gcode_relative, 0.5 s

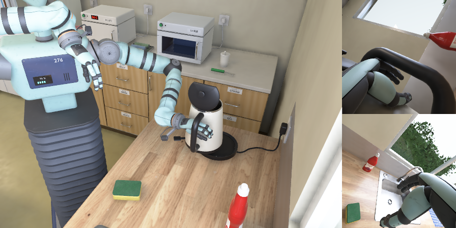R 439 125 415, 13 9 -99, 95 28 15, 67, tips 13 0 104, 18 78 105, 3 79 105. L 509 496 154, 63 63 -46, -55 -6 -83, 30, tips 12 -19 104, 18 -62 105, 4 -61 105. Camera 1164 61 796, -75 33 -57, 38 92 3

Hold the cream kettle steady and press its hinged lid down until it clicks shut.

T1 G91 G1 X35.0 Y59.0 Z-58.7 A6.1 B-6.7 C15.7 S48.6
T1 M100 (thumb) 0.0 7.0 -0.1
T1 M100 (index) 0.0 -5.1 -0.1
T1 M100 (middle) 0.1 -7.4 0.0
T2 G91 G1 X-1.2 Y-92.5 Z0.9 A-0.3 B0.6 C-2.3 S34.7
T2 M100 (thumb) -0.6 1.6 0.5
T2 M100 (middle) -1.0 0.2 0.9
